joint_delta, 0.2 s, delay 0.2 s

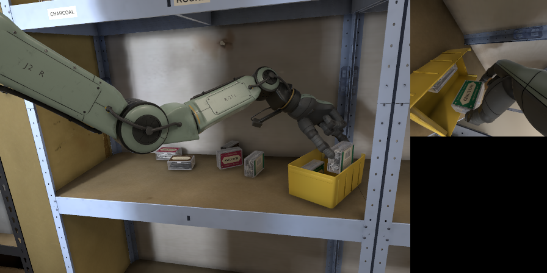R joints 42 44 59 -33 -57 -20, 584 -634 134, -38 -61 -70, 85 -53 0, 55, tips 20 6 149, 20 107 150, 8 54 76, -13 51 67. Torso joints 543. Camera -187 -482 397, 92 25 -29, 24 -97 -6

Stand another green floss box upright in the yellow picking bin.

R500492417461577565485t501514500i501488500m500500500r500500500
